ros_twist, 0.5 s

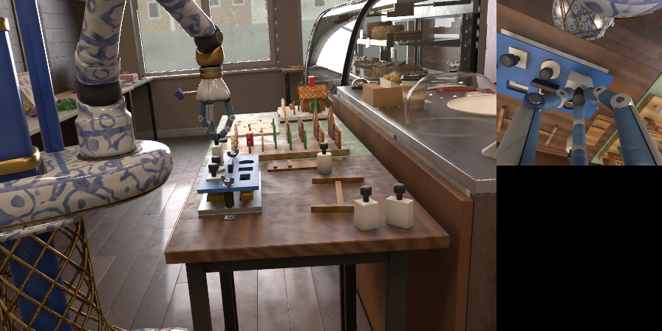R 334 -70 157, -2 -1 -100, 62 79 -2, 16, tips 0 -17 146, 14 8 146, -14 8 146. Base. Camera -132 -1203 411, 42 86 -27, 89 -46 -7

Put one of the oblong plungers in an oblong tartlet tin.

twist: {linear: {x: 0.000, y: 0.000, z: -0.076}, angular: {x: 0.00, y: 0.00, z: 0.00}}
gripper: {position: 0.002}
thumb: {thumb_x: 0.000, thumb_y: 0.000, thumb_z: 0.000}
index: {index_x: 0.000, index_y: 0.000, index_z: 0.000}
middle: {middle_x: 0.000, middle_y: 0.000, middle_z: 0.000}
cmd_vel: {linear: {x: 0.000, y: 0.000}, angular: {z: 0.000}}
